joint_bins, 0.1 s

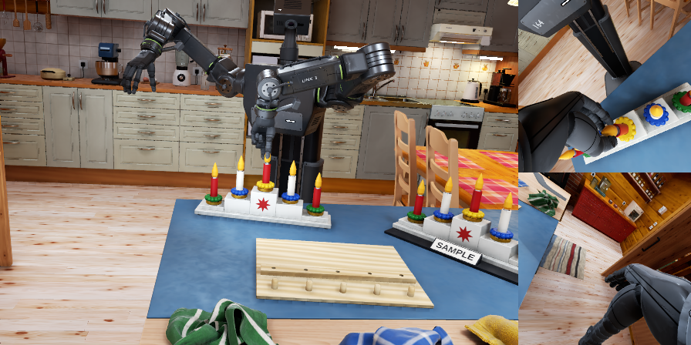R joints -14 128 26 115 101 -53 45, 494 -283 336, 0 0 -100, 100 0 0, 81, tips 13 -10 103, 18 89 104, 3 90 105, -11 90 102, -24 88 86. L joints 117 33 -117 107 125 -72 -89, 436 107 186, 33 19 -93, 80 47 38, 12, tips 13 -25 104, 20 -51 106, 4 -49 104, -8 -36 47, -19 -35 43. Torso joints 709. Base. Camera 1595 601 480, -88 -39 -26, -42 90 7

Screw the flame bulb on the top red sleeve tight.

128 128 128 128 128 128 128 255 128 128 128 128 128 128 128 128 128 128 128 128 128 128 128 135 123 120 129 131 128 95 1 128 128 128 128 128 128 128 128 128 128 128 128 128 128 128 127 128 128 128
